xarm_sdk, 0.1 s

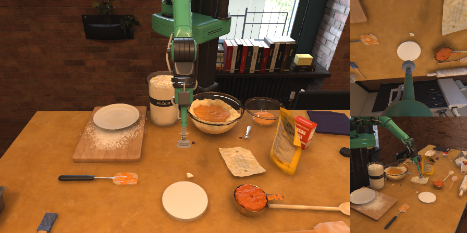R 547 507 180, 27 28 -92, -71 71 1, 40. Camera 987 895 687, -59 -57 -57, -70 72 0
arm.set_servo_cartesian([546.6, 507.4, 180.1, 179.4, 23.2, -135.3])
arm.set_gripper_position(850)

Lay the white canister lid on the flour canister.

arm.set_servo_cartesian([546.6, 507.4, 165.7, 179.4, 23.3, -135.3])
